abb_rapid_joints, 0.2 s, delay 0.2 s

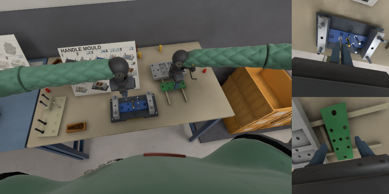R joints 64 55 -97 111 -116 70 -30, 633 -271 909, 1 0 -100, -100 -4 -1, 74. L joints 62 37 -91 124 61 -88 87, 537 38 1000, 0 0 -100, 0 -100 0, 6. Torso joints 913. Base. Head -9 60. Camera 131 -14 1655, 49 -8 -87, -15 -99 0
T_ROB_R: MoveAbsJ [63.9,54.8,-96.8,111.4,-116.3,69.7,-29.9], vmax, fine, tool0;
T_ROB_R: g_MoveTo 73.9;
T_ROB_L: MoveAbsJ [62.3,36.7,-91.1,123.6,61.1,-87.9,87.4], vmax, fine, tool0;
T_ROB_L: g_MoveTo 6.4;
Set_torso [913.0];
Set_base [0.0,0.0,0.0];
Set_head [-8.8,59.6];

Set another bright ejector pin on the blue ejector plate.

T_ROB_L: MoveAbsJ [59.6,35.7,-92.4,120.9,57.6,-85.6,86.7], vmax, fine, tool0;
T_ROB_L: g_MoveTo 0.4;
Set_base [0.0,-0.1,0.0];
